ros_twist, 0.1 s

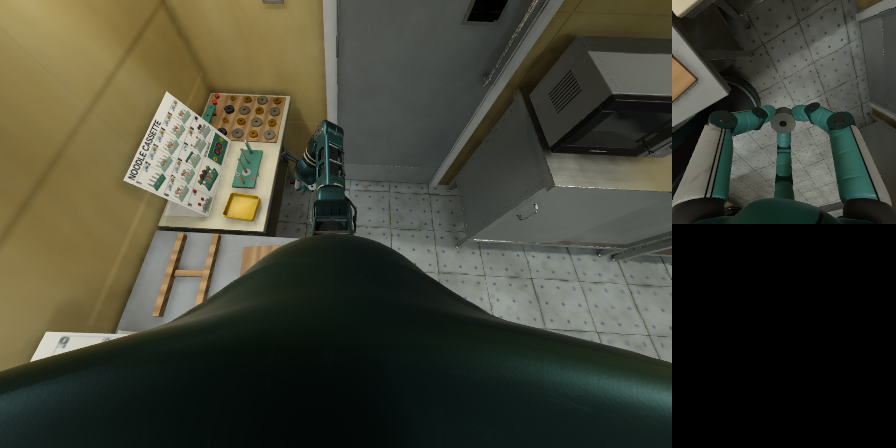R 569 75 180, 8 1 -100, 47 -88 3, 21, tips 0 -20 151, 16 9 151, -16 9 151. Base. Camera 93 -1 911, 41 -1 -91, -2 -100 0

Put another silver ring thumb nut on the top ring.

twist: {linear: {x: 0.000, y: 0.000, z: 0.000}, angular: {x: 0.00, y: 0.00, z: 0.00}}
gripper: {position: 0.007}
thumb: {thumb_x: 0.000, thumb_y: 0.000, thumb_z: 0.000}
index: {index_x: 0.000, index_y: 0.000, index_z: 0.000}
middle: {middle_x: -0.010, middle_y: 0.000, middle_z: 0.000}
cmd_vel: {linear: {x: -0.282, y: 0.000}, angular: {z: 0.00}}
